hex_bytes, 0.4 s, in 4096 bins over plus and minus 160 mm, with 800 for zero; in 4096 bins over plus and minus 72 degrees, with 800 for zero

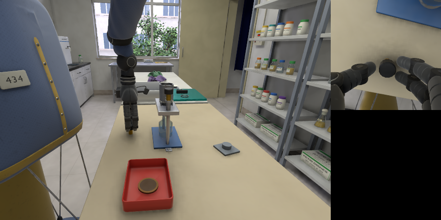R -147 321 698, 0 100 -1, 28 -1 -96, 35, tips 0 -29 176, 15 28 178, -15 28 178. Base. Camera 368, 1 34 94, 100 -2 0

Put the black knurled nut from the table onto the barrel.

8007FE809800800800CFE8008257FF8007C97FE8007C6802800800800
